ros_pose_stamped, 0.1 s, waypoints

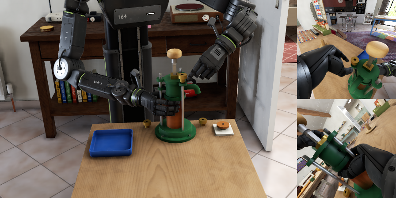R 543 3 122, 30 96 0, 96 -30 0, 49, tips 13 11 105, 18 73 107, 3 72 106, -11 73 103, -23 73 92. L 599 38 224, -40 -47 -79, -75 66 0, 10, tips 13 -24 104, 13 -57 106, 5 -36 62, -8 -34 56, -18 -33 50. Base. Camera 1574 -373 649, -87 24 -43, 29 96 -4
right_pose: {position: {x: 0.5435, y: 0.0030, z: 0.1219}, orientation: {x: -0.569, y: -0.421, z: -0.569, w: 0.418}}
right_gripper: {position: 0.0490}
right_thumb: {thumb_x: 0.0130, thumb_y: 0.0107, thumb_z: 0.1045}
right_index: {index_x: 0.0175, index_y: 0.0726, index_z: 0.1073}
right_middle: {middle_x: 0.0030, middle_y: 0.0719, middle_z: 0.1056}
right_ring: {ring_x: -0.0107, ring_y: 0.0726, ring_z: 0.1026}
right_little: {little_x: -0.0235, little_y: 0.0733, little_z: 0.0922}
left_pose: {position: {x: 0.5985, y: 0.0382, z: 0.2240}, orientation: {x: 0.391, y: -0.860, z: 0.137, w: 0.297}}
left_gripper: {position: 0.0103}
left_thumb: {thumb_x: 0.0129, thumb_y: -0.0238, thumb_z: 0.1043}
left_index: {index_x: 0.0130, index_y: -0.0570, index_z: 0.1057}
left_middle: {middle_x: 0.0053, middle_y: -0.0364, middle_z: 0.0621}
left_ring: {ring_x: -0.0084, ring_y: -0.0339, ring_z: 0.0556}
left_little: {little_x: -0.0182, little_y: -0.0331, little_z: 0.0504}
base: {forward: 0.0000, left: 0.0000, turn_left: 0.000}

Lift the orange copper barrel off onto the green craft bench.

right_pose: {position: {x: 0.5443, y: 0.0015, z: 0.1216}, orientation: {x: -0.570, y: -0.420, z: -0.569, w: 0.418}}
right_gripper: {position: 0.0347}
right_thumb: {thumb_x: 0.0160, thumb_y: 0.0569, thumb_z: 0.0856}
right_index: {index_x: 0.0181, index_y: 0.0592, index_z: 0.1072}
right_middle: {middle_x: 0.0030, middle_y: 0.0520, middle_z: 0.1012}
right_ring: {ring_x: -0.0101, ring_y: 0.0649, ring_z: 0.1016}
right_little: {little_x: -0.0234, little_y: 0.0728, little_z: 0.0921}
left_pose: {position: {x: 0.5855, y: -0.0057, z: 0.2238}, orientation: {x: 0.392, y: -0.860, z: 0.135, w: 0.298}}
left_gripper: {position: 0.0093}
left_thumb: {thumb_x: 0.0132, thumb_y: -0.0234, thumb_z: 0.1046}
left_index: {index_x: 0.0126, index_y: -0.0540, index_z: 0.1049}
left_middle: {middle_x: 0.0059, middle_y: -0.0364, middle_z: 0.0623}
left_ring: {ring_x: -0.0082, ring_y: -0.0339, ring_z: 0.0561}
left_little: {little_x: -0.0180, little_y: -0.0331, little_z: 0.0506}
base: {forward: 0.0000, left: 0.0002, turn_left: 0.001}
